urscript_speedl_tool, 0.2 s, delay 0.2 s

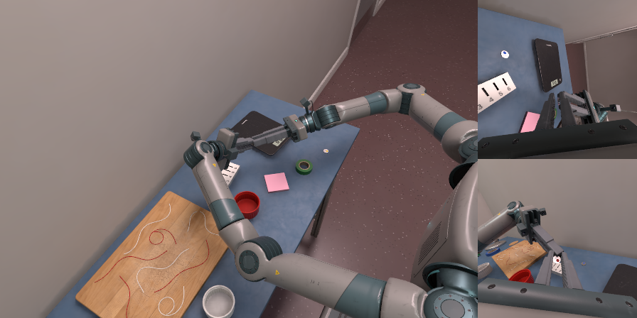R 45 904 856, -95 22 -23, -13 39 91, 19. L 19 910 849, 58 51 64, 31 -86 41, 12. Base. Camera 1049, -1 76 65, 100 2 0

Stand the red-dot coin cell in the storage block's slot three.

speedl(in_tool([0.000, 0.000, 0.000, 0.00, 0.00, 0.00]), a=5) # right
rq_move(224) # right
speedl(in_tool([0.000, 0.000, 0.000, 0.00, 0.00, 0.00]), a=5) # left
rq_move(254) # left
set_base([0.000, 0.000, 0.00])
